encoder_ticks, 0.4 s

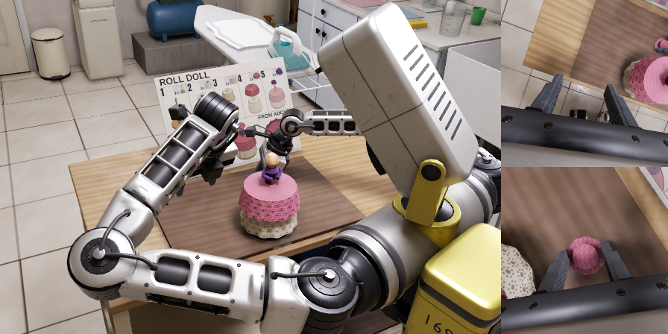R joints 83 34 -91 75 -88 60 -16, 584 -122 32, 24 36 -90, 82 -57 0, 49. L joints 101 50 -68 120 -92 101 62, 422 179 252, 42 -5 -91, -11 -99 0, 62. Torso joints 370. Camera -234 597 800, 64 -54 -55, -64 -77 2
2991,2433,1017,2902,1052,2725,1868,49,3192,2622,1270,3413,1006,3198,2750,62,370

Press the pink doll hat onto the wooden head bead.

2998,2435,1018,2909,1051,2731,1880,0,3192,2623,1270,3413,1007,3198,2750,62,370
